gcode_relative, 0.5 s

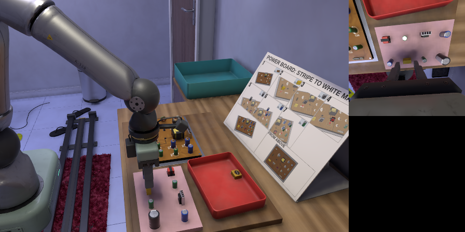R 422 -147 79, 0 0 -100, 0 -100 0, 37. Base. Camera 381 -693 561, 17 85 -49, 98 -21 -1

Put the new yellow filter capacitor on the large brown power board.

G91 G1 X-0.7 Y-1.0 Z-28.1
